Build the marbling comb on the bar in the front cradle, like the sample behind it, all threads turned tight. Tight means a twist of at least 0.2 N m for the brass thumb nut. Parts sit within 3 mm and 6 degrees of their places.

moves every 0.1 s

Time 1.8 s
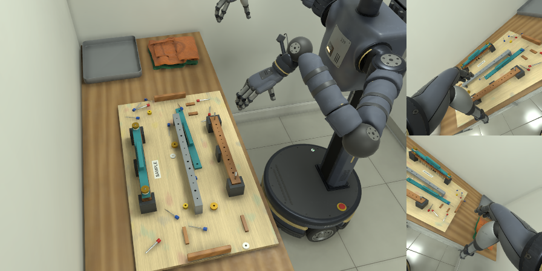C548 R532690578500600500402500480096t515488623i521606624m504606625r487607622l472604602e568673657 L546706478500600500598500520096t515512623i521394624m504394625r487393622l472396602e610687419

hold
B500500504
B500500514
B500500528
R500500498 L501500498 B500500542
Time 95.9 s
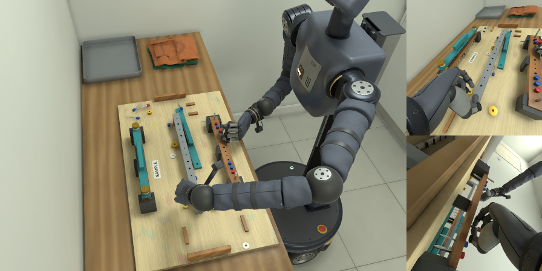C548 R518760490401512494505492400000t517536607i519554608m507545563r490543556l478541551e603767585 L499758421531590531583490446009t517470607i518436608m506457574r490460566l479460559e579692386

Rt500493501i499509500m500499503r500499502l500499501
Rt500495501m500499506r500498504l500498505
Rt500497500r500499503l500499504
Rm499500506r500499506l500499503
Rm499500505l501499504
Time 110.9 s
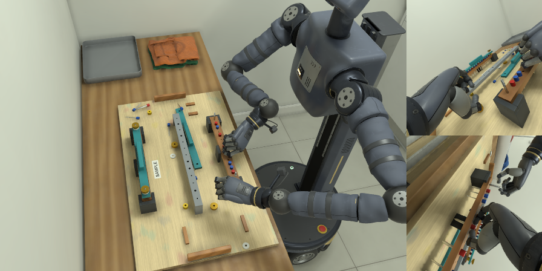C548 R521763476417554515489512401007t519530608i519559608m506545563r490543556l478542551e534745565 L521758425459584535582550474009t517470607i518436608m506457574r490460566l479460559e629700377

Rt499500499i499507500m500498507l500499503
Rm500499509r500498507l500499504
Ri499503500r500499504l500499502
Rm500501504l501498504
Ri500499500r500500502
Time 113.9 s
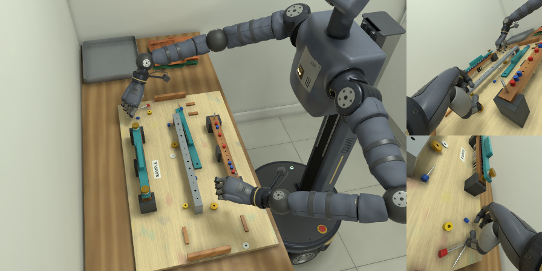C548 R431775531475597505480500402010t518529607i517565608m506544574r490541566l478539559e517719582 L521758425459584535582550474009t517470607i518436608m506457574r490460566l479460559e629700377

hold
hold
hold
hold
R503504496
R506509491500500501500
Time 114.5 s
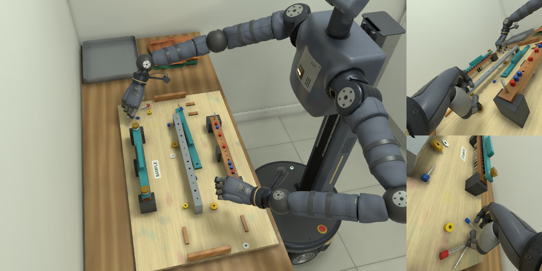C548 R431776530475597505479500402010t518529607i517565608m506544574r490541566l478539559e517719581 L521758425459584535582550474009t517470607i518436608m506457574r490460566l479460559e629700377

R506511490
R504509493
R503508495
R502507498
R500504500
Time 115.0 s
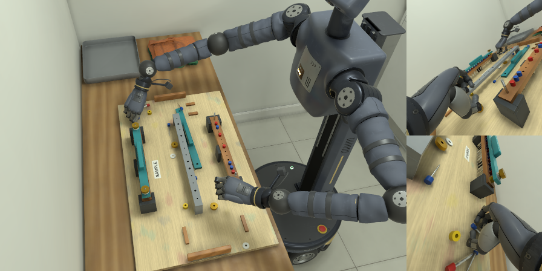C548 R433780527474596505479500402010t518529607i518564607m506544574r490541566l478539559e518722581 L521758425459584535582550474009t517470607i518436608m506457574r490460566l479460559e629700377

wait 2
R500502501
Rt500505500i501496501
hold
Ri501495501
Rt500502500i501495500
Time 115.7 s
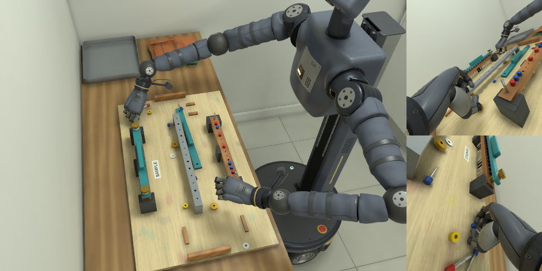C548 R433780526474596505480500402005t518533607i518562608m506544574r490541566l478539559e518722580 L521758425459584535582550474009t517470607i518436608m506457574r490460566l479460559e629700377

Ri500495500
Rt500502500i500495500
Rt500502500i500495500
Rt500500499i500498499
Rt500504497i501494497m500500498r500500498l501501498
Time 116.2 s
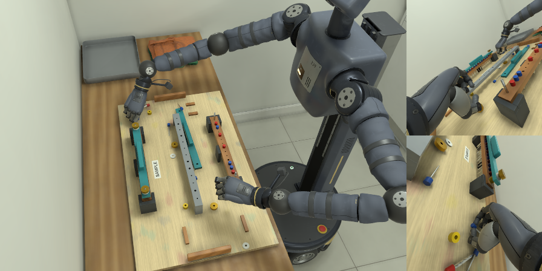C548 R433780526474596505480500402002t518534607i518558608m506544574r490541566l478539559e518722580 L521758425459584535582550474009t517470607i518436608m506457574r490460566l479460559e629700377

Rt501508494i502491494m500500497r500500497
Rt501510495i502491495m500500497l501501497
R500497502t501510495i502490495m500500497r500500497
R500493502t501509496m500500497r500500497l500500498
R500487501t501507497i501492496m500500497l500500498
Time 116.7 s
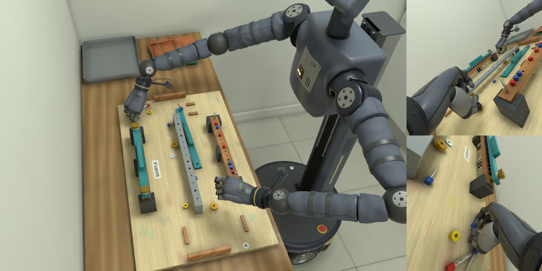C548 R433779527474596505479500402000t518536605i519557607m507544570r490541562l479540556e518722581 L521758425459584535582550474009t517470607i518436608m506457574r490460566l479460559e629700377

R500486501t501504499i501495498m500500497r500500497l500500498
R500491500t501503499i501496498m500500497l500501498
Rm500500497r500501497l500501498
Rt500504498m500500497l500501498
R500500500i500496498m500500497r500501498l500501498
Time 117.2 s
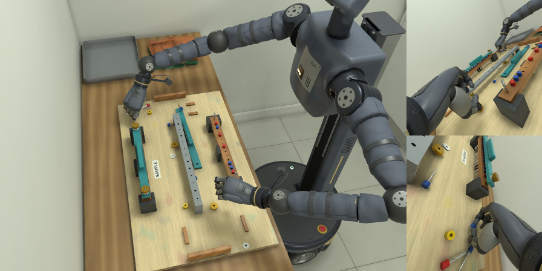C548 R433775527474596505479500402000t518535606i519557608m507544565r490541558l478541553e518721582 L521758425459584535582550474009t517470607i518436608m506457574r490460566l479460559e629700377

hold
Rm500501499r499501499
hold
hold
R501495500500499500500
R503487501500498500500
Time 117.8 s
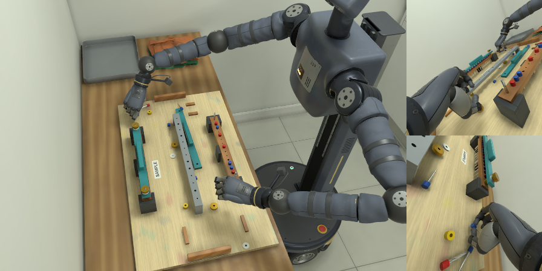C548 R433775527474596505480500402001t518535606i519557608m507545563r490542556l478542551e518720583 L521758425459584535582550474009t517470607i518436608m506457574r490460566l479460559e629700377

R512474502500491500500
R523465504500483500500
R532467505500476500500i501495498r500501499e503490525
R536475506500472499500t501506497i501494497
R538483506500471499500t501507497
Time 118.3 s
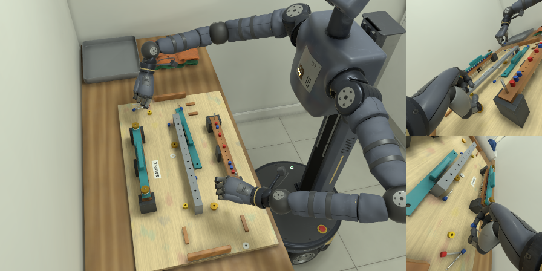C548 R446760529473596497513500401001t518535606i519557608m507545563r490543556l478542551e519717593 L521758425459584535582550474009t517470607i518436608m506457574r490460566l479460559e629700377

R538490506500471499500t501508496i502492496
R538495506500470499500t501509495i502491495
R538497506500470499500t501510495
R538500506500471499500
R538501506500471499500t501511495i501489494
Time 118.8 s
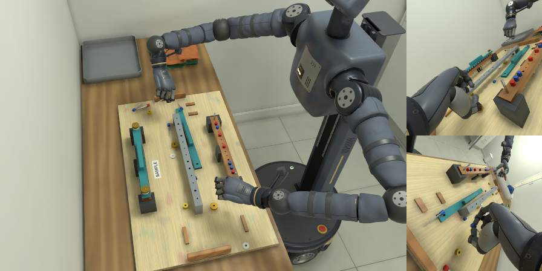C548 R464757531478596485557501418000t518536606i519557608m507545563r490543556l478542551e522717600 L521758425459584535582550474009t517470607i518436608m506457574r490460566l479460559e629700377

R538501505500470499500
R537502505500470499500e502499504
R537502505500471499500
R538502505500471499500
R538505505501470499500
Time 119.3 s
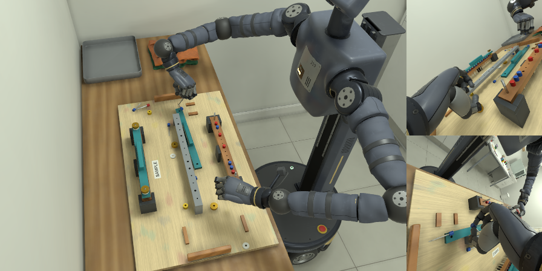C548 R484757534488596476591501459000t518536606i518556608m507545563r490543556l478542551e524718603 L521758425459584535582550474009t517470607i518436608m506457574r490460566l479460559e629700377

R537508505501470499500e500498503
R537513505500471499500e500494505
R536518505500472499500e499492505
R535526504500473499500e500499501
R530533504500476500500
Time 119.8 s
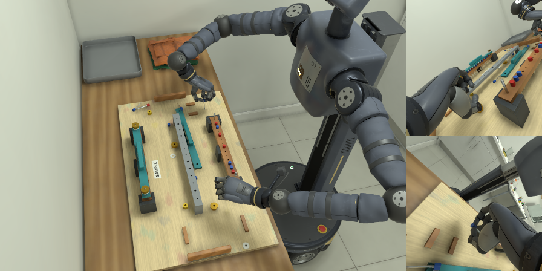C548 R504764536503597474599500511000t518536606i519556608m507545563r490543556l478542551e524716605 L521758425459584535582550474009t517470607i518436608m506457574r490460566l479460559e629700377

R520532503500484500500
R510527502500493499500t501507497i502492495m500500499
R503518500500498499500t500504498i501495497
R501511500
R500506500
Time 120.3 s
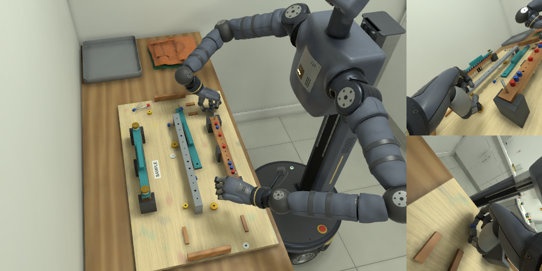C548 R512778538509596475595500531001t518535606i519556608m507545562r490543556l478542551e526721603 L521758425459584535582550474009t517470607i518436608m506457574r490460566l479460559e629700377

R500505500
R500504500
R500504500
hold
Rt501505498
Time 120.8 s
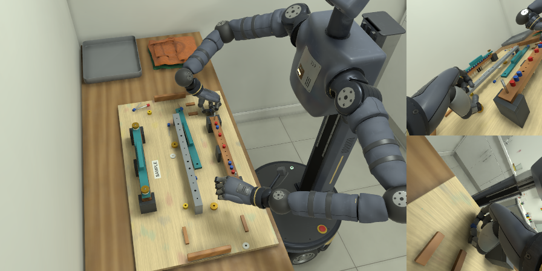C548 R512780538508596475595500531001t518535606i519556607m507545562r490543556l478542551e526722603 L521758425459584535582550474009t517470607i518436608m506457574r490460566l479460559e629700377

Rt501507498i501494497
Rt501508497i501493496
Rt501506498i501494497
Rt500502499i500498499
Rt500499500i500501500
Rt500497500i500502500
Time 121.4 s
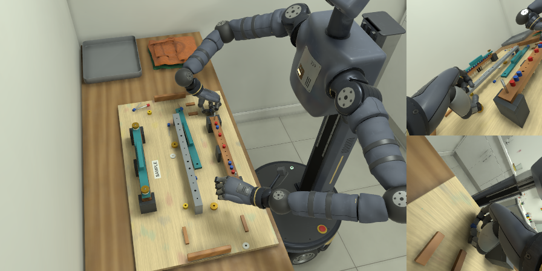C548 R512780538508596475595500531002t518534606i519557607m507545562r490543556l478542551e526722603 L521758425459584535582550474009t517470607i518436608m506457574r490460566l479460559e629700377

Rt500496500i499504500
Rt500495500i499505500
Rt500495500i499507500m500499505r500498504l501498502
Rt500498500i499507501m500500507r500499504l500499503
R500500500i499506501m500501507r500498507l501498506
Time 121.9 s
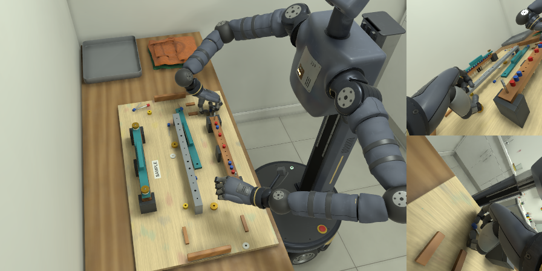C548 R512780538508596475595500531011t517528606i518563607m507544566r490541559l478540553e526722603 L521758425459584535582550474009t517470607i518436608m506457574r490460566l479460559e629700377

R500498500i499505501m500500506r500500504
R500496500t500501500i500500501m500499506r500499506l501499505
R500492500t500503499i501495499m500499503r500500502l500500502
R500490500t500506498i501491497m500500498r500500499l500501498
R500493500t500501500i500499500m500500501r500500501l500500501
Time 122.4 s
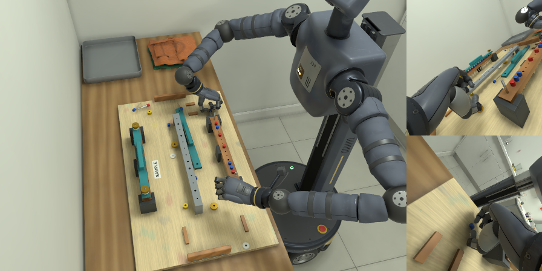C548 R512778538508596475595500531007t517531605i518562606m507544573r490541564l479539558e526721603 L521758425459584535582550474009t517470607i518436608m506457574r490460566l479460559e629700377

Rt500498501
Ri499504502r500500502l500500502
Rr500500501l500500501
R500499500 L500500501500501500500
R500495500501501501500 L498499505499503500500
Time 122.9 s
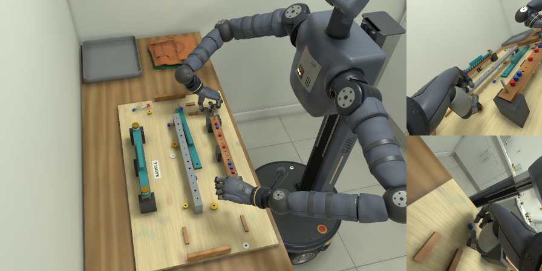C548 R512777538508596475595500531010t517529606i518564608m507544574r490541566l478539560e526721603 L521758425459584535582550474009t517470607i518436608m506457574r490460566l479460559e628700377

R500490500502504501500 L496499511498507500500
R501486500504513502500 L491498524496515501500
R502486500507522504500 L487498535494522501500
R502488500508527504500e505492515 L486498539492525501500
R502492499507528503500e505492514 L486499540492526501500
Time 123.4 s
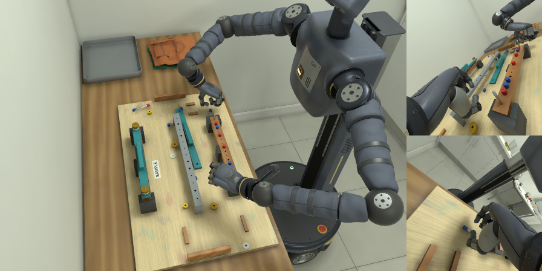C548 R512771538497599484600503503010t517529606i518565608m507544574r490541566l478539560e527718608 L516758439470587538569548446009t517470607i518436608m506457574r490460566l479460559e615703377

R502494499507528502500 L485498540492526502500e457517509
R502496500506528501500 L485497540492525502500e454516513
R501497500505528500500 L486498541492525501500e450511516
R500497500504528499500 L486498540493524501500e449507519
R500498499504528499500 L489498531494519501500
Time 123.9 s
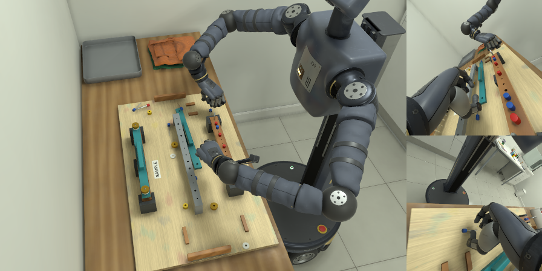C548 R513768538491600498588507453010t517529606i518565608m507544574r490541566l478539560e531716615 L509757460485592536534539415009t517470607i518436608m506457574r490460566l479460559e590710384

R500499499504529498500 L493498520496513501500
R501499500503529497500 L497499509
R501499500502529497500 L500499502500502500500
R500499500502528497500
R500500500501528496500 L500499500
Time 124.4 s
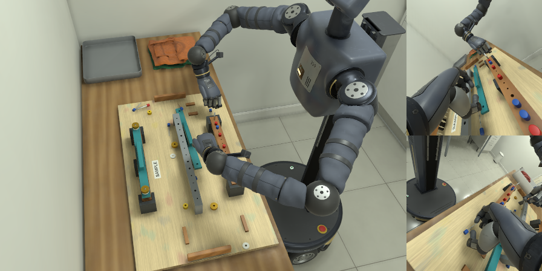C548 R513768538497600507556508418010t517529606i518565608m507544574r490541566l478539560e536715622 L507757465489593534523536410009t517470607i518436608m506457574r490460566l479460559e582711388

R500500500500528495500
R500499501500528495500
R500499501499528494500
R500500501498529494500
R499500502498528494500
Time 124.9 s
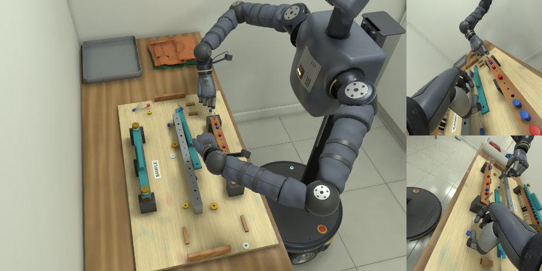C548 R513768538512599504502504400010t517529606i518565608m507544574r490541566l478539560e543713629 L507757465489593534523536410009t517470607i518436608m506457574r490460566l479460559e582711388

R499500502498528494500
R500500501497528494500
R501501501496528493500
R500501502495528493500
R500502503495528494500
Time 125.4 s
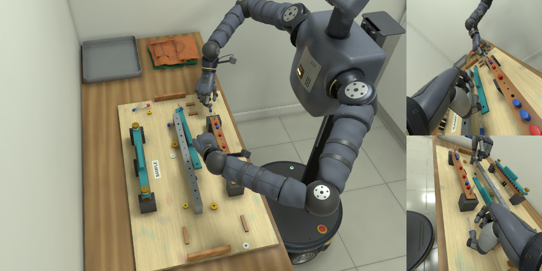C548 R513768539522597489453501412010t517529606i518565608m507544574r490541566l478539560e550710635 L507757465489593534523536410009t517470607i518436608m506457574r490460566l479460559e582711388

R501503503494527494500
R501504502493527494500
R501505502492527494500
R501507502492527494500
R501510503491527494500
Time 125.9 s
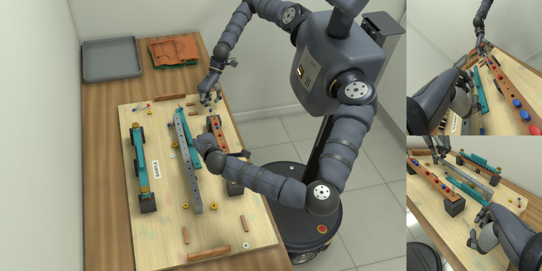C548 R514770539522591466416499446010t517529606i518565608m507544574r490541566l478539560e558708640 L507757465489593534523536410009t517470607i518436608m506457574r490460566l479460559e582711388

R501512502491525495500e511505503
R501511501494517497500
R501508501497508499500
hold
R500502500
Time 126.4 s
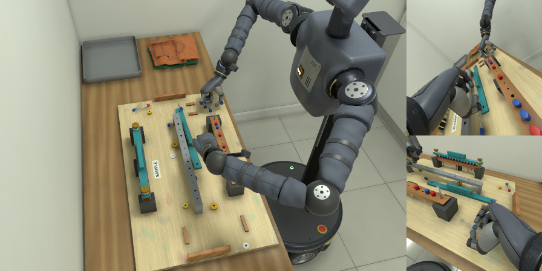C548 R514775539515586452405500469010t517529606i518565608m507544574r490541566l478539560e562710641 L507757465489593534523536410009t517470607i518436608m506457574r490460566l479460559e582711388

hold
hold
hold
R496499503500501500500t500498500i500502500
R492499506500502500500
R491500507
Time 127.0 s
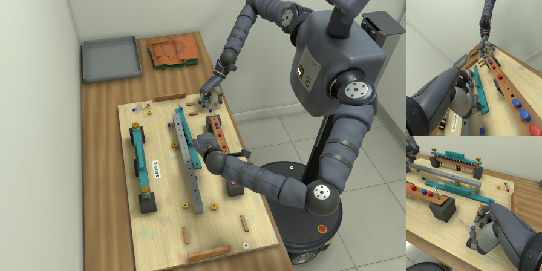C548 R512775540515587452405500470012t517528606i517566608m507544574r490541566l478539560e561710641 L507757465489593534523536410009t517470607i518436608m506457574r490460566l479460559e582711388

R493500506500501500500
R496500504
L500500500
hold
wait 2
R501505496
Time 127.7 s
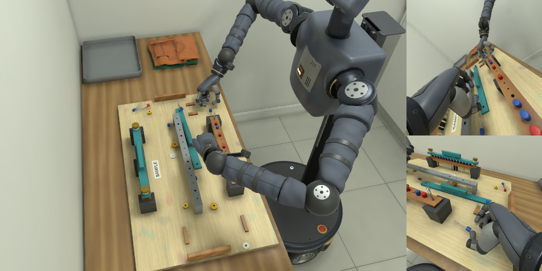C548 R510775542514587452404500471013t517527606i517567608m507544574r490541566l478539560e561709641 L507757465489593534523536410009t517470607i518436608m506457574r490460566l479460559e582711388

R502510492
R503511492501500499500
R502509494
R501508497500500500500
R501507499
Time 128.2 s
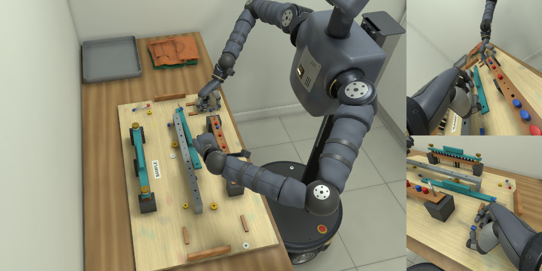C548 R511779539515587453404501471013t517527606i517567608m507544574r490541566l478539560e561715639 L507757465489593534523536410009t517470607i518436608m506457574r490460566l479460559e582711388

R500504500
hold
hold
Rt500505500i500495500
hold
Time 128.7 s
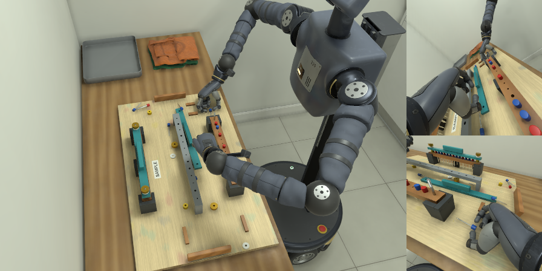C548 R511780539515587452404500471012t518528606i518566608m507544574r490541566l478539560e561715639 L507757465489593534523536410009t517470607i518436608m506457574r490460566l479460559e582711388

hold
Ri501495500
hold
Rt500502500i501495500
Rt499503500i500495500
